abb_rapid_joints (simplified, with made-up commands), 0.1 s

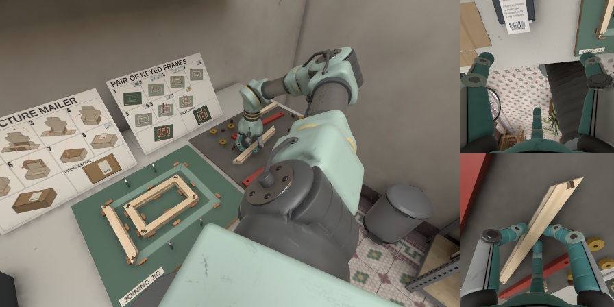R joints 47 96 -82 81 -97 66 159, 255 -687 28, 0 0 -100, 96 -27 0, 27, tips 0 -27 147, 15 10 147, -17 11 147. L joints 108 27 -93 107 -109 110 -45, 444 85 279, 0 0 -100, 0 -100 0, 142, tips 0 82 147, 71 -41 147, -71 -41 147. Torso joints 440. Base. Head -65 44. Camera 59 -77 619, 30 -65 -70, -91 -42 0
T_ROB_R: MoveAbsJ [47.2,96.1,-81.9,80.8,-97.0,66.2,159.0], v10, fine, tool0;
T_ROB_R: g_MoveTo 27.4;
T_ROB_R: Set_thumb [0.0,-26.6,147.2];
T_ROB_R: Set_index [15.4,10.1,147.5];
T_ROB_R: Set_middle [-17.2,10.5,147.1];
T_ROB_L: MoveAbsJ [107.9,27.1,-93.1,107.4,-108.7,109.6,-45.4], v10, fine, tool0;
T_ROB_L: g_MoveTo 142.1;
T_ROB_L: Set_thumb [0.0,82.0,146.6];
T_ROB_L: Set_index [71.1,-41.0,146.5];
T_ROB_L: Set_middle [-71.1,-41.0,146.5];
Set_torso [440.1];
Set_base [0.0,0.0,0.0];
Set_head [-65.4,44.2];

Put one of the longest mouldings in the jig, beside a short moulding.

T_ROB_R: MoveAbsJ [47.1,96.1,-82.0,80.8,-96.9,66.1,159.0], v10, fine, tool0;
T_ROB_R: g_MoveTo 22.9;
T_ROB_R: Set_thumb [0.0,-24.6,146.6];
T_ROB_R: Set_index [11.9,6.7,147.1];
T_ROB_R: Set_middle [-16.8,9.5,146.8];
Set_base [0.1,0.1,0.0];
